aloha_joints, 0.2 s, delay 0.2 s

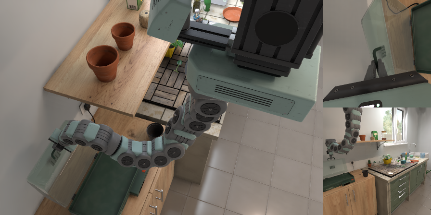R joints -13 8 -11 26 -30 -31 -85, 726 164 303, 56 0 -83, -83 0 -56, 10. Torso joints 552. Base. Camera 46 603 1510, 21 -55 -81, -94 -35 0
[-0.235, 0.143, -0.197, 0.456, -0.519, -0.545, -1.486, 0.09, 0.552, 0.000, 0.000, 0.000]

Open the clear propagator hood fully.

[-0.231, 0.142, -0.198, 0.457, -0.512, -0.542, -1.496, 0.25, 0.552, 0.000, 0.000, 0.000]
